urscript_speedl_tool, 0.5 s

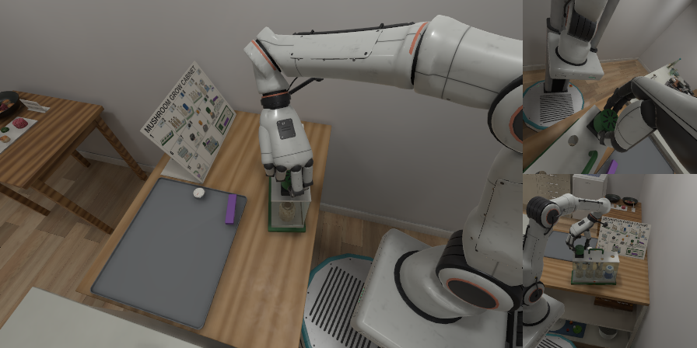R 63 514 345, 2 100 1, 24 0 -97, 47, tips 20 30 176, 33 98 178, 9 99 177, -14 61 80, -31 59 72. Base. Camera 791, -3 82 57, 100 4 0

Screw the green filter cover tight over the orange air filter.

speedl(in_tool([-0.001, 0.000, 0.000, 0.00, 0.00, 0.00]), a=5)
rq_move(160)
set_thumb([-0.007, -0.055, 0.010])
set_index([0.002, 0.027, 0.004])
set_middle([-0.001, 0.023, 0.006])
set_ring([0.000, 0.000, 0.000])
set_little([0.000, 0.000, 0.000])
set_base([0.000, 0.000, 0.000])
